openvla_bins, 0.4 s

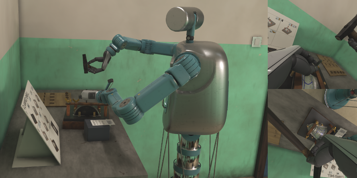R -253 -127 1915, -99 16 1, 16 98 -7, 11, tips 14 33 124, 16 59 126, 4 59 126. L -257 35 1869, -24 8 97, 97 2 24, 2, tips 16 -39 124, 23 -56 126, 4 -56 126. Base. Camera 1535, 6 -96 -26

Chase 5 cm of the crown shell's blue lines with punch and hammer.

128 128 128 128 128 128 0 128 128 128 128 128 128 128 128 128 128 128 128 128 128 128 0 128 128 128 128 128 128 128 128 128 128 128 128
